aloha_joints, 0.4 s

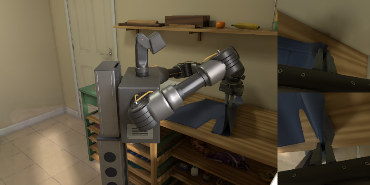R joints 120 -10 -104 75 -65 35 -51, 501 116 194, -2 20 -98, 81 -57 -13, 10. L joints 79 53 -62 82 -75 -38 -13, 688 499 106, 60 24 -76, 74 -52 42, 7. Torso joints 618. Base. Camera 128 -1116 704, -8 94 -34, 100 7 -4
[1.371, 0.926, -1.089, 1.424, -1.317, -0.659, -0.226, 0.06, 2.099, -0.180, -1.819, 1.312, -1.133, 0.609, -0.898, 0.09, 0.618, 0.000, 0.000, 0.000]

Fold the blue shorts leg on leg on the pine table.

[1.312, 1.038, -1.039, 1.549, -1.246, -0.619, -0.205, 0.07, 2.121, -0.208, -1.733, 1.367, -1.146, 0.593, -0.792, 0.06, 0.620, 0.000, 0.000, 0.000]
